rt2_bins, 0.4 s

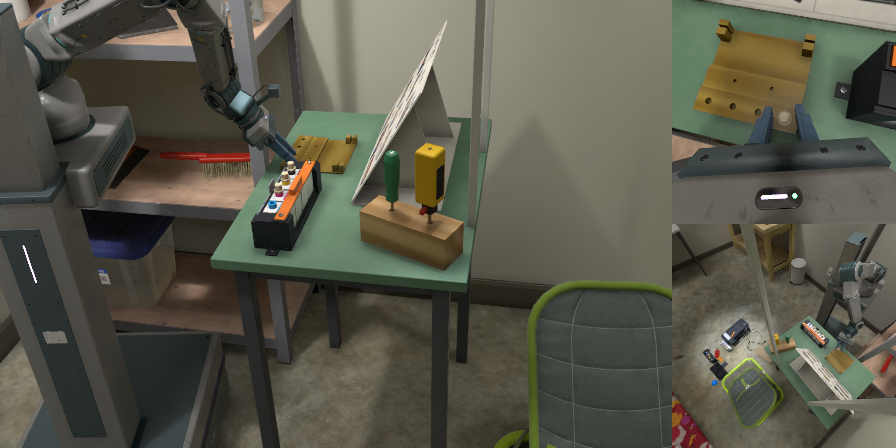R 182 -476 31, 7 -60 -80, -99 -11 0, 29. Base. Camera -1382 -698 856, 84 7 -54, 4 -100 -6

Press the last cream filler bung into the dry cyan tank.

0 128 128 128 128 128 128 238 128 128 128
